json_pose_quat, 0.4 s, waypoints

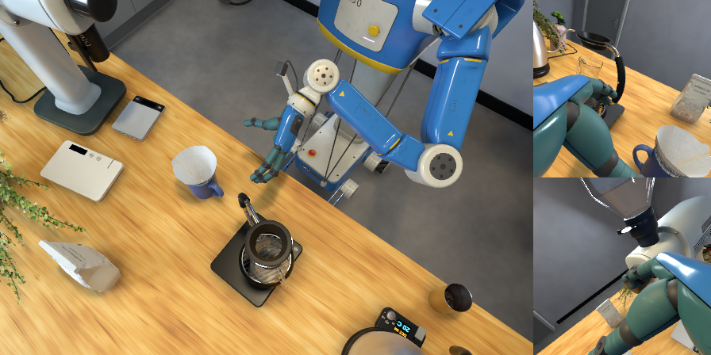R 460 -200 568, 62 69 -37, 73 -68 -5, 96, tips 15 -12 123, 21 106 124, 4 106 125. L 588 31 190, 65 -54 -54, -64 -77 1, 96, tips 15 24 116, 21 -118 117, 4 -118 118. Base. Camera 838 318 872, -30 -28 -91, -67 74 -1
{"right": {"position": [0.460, -0.200, 0.568], "rotation": [0.241, -0.765, -0.320, -0.505], "gripper": 0.096, "thumb": [0.015, -0.012, 0.123], "index": [0.021, 0.106, 0.124], "middle": [0.004, 0.106, 0.125]}, "left": {"position": [0.588, 0.031, 0.190], "rotation": [0.167, 0.826, -0.294, 0.451], "gripper": 0.096, "thumb": [0.015, 0.024, 0.116], "index": [0.021, -0.118, 0.117], "middle": [0.004, -0.118, 0.118]}, "base": [0.000, 0.000, 0.000]}

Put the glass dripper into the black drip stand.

{"right": {"rotation": [0.241, -0.764, -0.320, -0.505]}, "left": {"position": [0.594, 0.005, 0.164], "rotation": [0.150, 0.835, -0.285, 0.446]}}
